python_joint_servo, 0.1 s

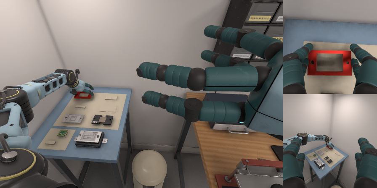R joints 71 20 -33 139 66 -66 119, 296 86 499, 25 96 -10, 96 -25 10, 112, tips 19 -66 131, 19 66 131, -19 66 131, -19 -66 131. L joints 53 74 -66 49 88 -42 95, 508 714 40, 46 28 -84, 51 -86 0, 76, tips 19 49 134, 19 -43 135, -19 -56 133, -19 56 133. Torso joints 674. Base. Camera 125 48 582, 65 41 -64, 53 -85 0
right.servo_j([1.237, 0.343, -0.582, 2.430, 1.159, -1.156, 2.077])
right.gripper.move(0.112)
right.move_thumb(0.019, -0.066, 0.131)
right.move_index(0.019, 0.066, 0.131)
right.move_middle(-0.019, 0.066, 0.131)
right.move_ring(-0.019, -0.066, 0.131)
left.servo_j([0.922, 1.296, -1.157, 0.859, 1.534, -0.730, 1.662])
left.gripper.move(0.076)
left.move_thumb(0.019, 0.049, 0.134)
left.move_index(0.019, -0.043, 0.135)
left.move_middle(-0.019, -0.056, 0.133)
left.move_ring(-0.019, 0.056, 0.133)
torso.move(0.674)
base.move(0.000, 0.000, 0.000)

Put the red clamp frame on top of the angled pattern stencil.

left.servo_j([0.928, 1.308, -1.155, 0.876, 1.528, -0.741, 1.670])
left.move_middle(-0.019, -0.044, 0.135)
left.move_ring(-0.019, 0.044, 0.135)
